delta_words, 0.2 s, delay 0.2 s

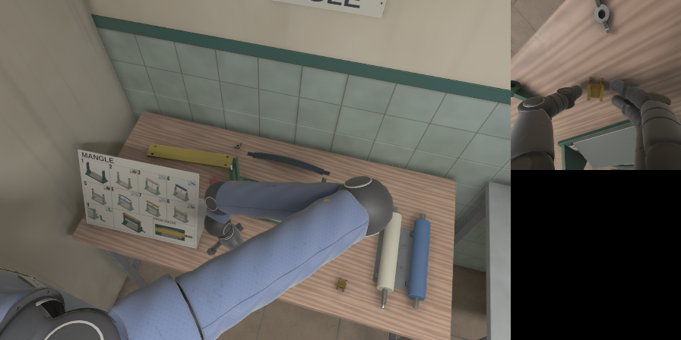R -83 1314 510, 19 98 10, -60 4 80, 49, tips 0 -35 177, 15 33 178, -15 40 179. Base. Camera 2125, -2 85 53, 100 2 0

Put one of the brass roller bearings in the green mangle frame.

R left 2 down 1 tipaway 12 ccw 1 tipright 12 close 3t500501500i500500500m500494499 B500500500
